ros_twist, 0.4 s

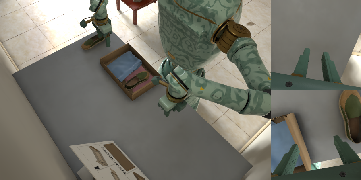R 436 -234 109, 0 0 -100, -1 -100 0, 72. L 461 292 174, -1 0 -100, -100 0 1, 25. Base. Camera 801 499 926, -33 -41 -85, -80 60 2

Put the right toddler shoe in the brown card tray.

right_twist: {linear: {x: 0.022, y: -0.181, z: -0.031}, angular: {x: 0.00, y: 0.00, z: 0.00}}
right_gripper: {position: 0.072}
left_twist: {linear: {x: 0.000, y: 0.000, z: 0.000}, angular: {x: 0.00, y: 0.00, z: 0.00}}
left_gripper: {position: 0.025}
cmd_vel: {linear: {x: 0.000, y: 0.000}, angular: {z: 0.000}}
